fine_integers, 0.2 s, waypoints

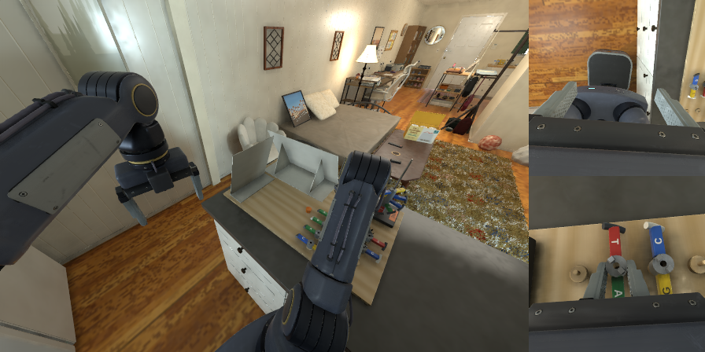R 117 -653 46, -63 -12 -77, -19 98 0, 27. L 374 -52 407, 0 0 -100, 0 -100 0, 110. Base. Camera 41 -55 700, 62 -47 -62, -60 -80 0
11710,-65250,4583,2306,-24377,818,2684,37399,-5247,40660,-31396,2,33,11000,0,0,0

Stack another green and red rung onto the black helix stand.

11676,-65364,7453,2688,-24336,938,49,37387,-5229,40663,-31405,2,26,11000,0,-4,-3
